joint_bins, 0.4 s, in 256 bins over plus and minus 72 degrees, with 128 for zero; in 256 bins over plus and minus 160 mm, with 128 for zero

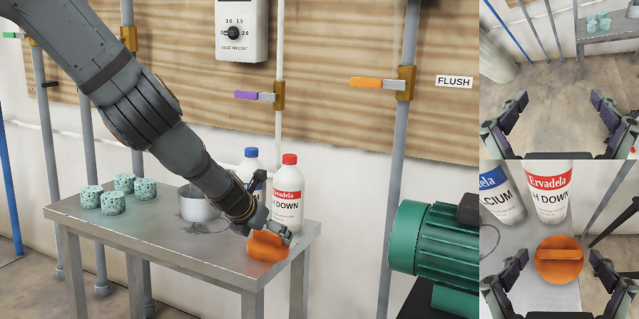R joints -3 37 45 -3 -14 -118, 402 -669 49, 49 -53 -69, -73 -68 0, 104. L joints -35 48 115 64 -19 136, 439 266 226, 73 -39 -56, -59 -78 -22, 106. Torso joints 728. Camera -562 -394 543, 93 -20 -30, -21 -98 0

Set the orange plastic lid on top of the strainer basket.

129 128 127 128 128 127 251 128 128 128 128 128 128 255 128
